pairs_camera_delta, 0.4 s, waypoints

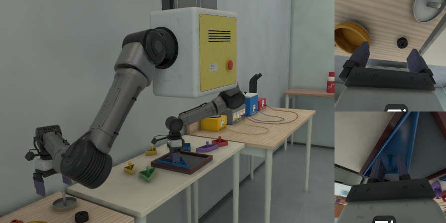R 39 233 1639, 4 98 19, -25 -18 95, 32. L -387 253 1124, 4 98 19, 59 -18 79, 94. Base. Camera 1357, -4 -98 -19

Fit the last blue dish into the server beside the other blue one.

R: position x=+0 y=-35 z=+0 rotation rx=+0.0 ry=+0.5 rz=+0.1 | L: position x=+0 y=+0 z=+0 | base forward=+0 left=+0 turn_left=+0.0
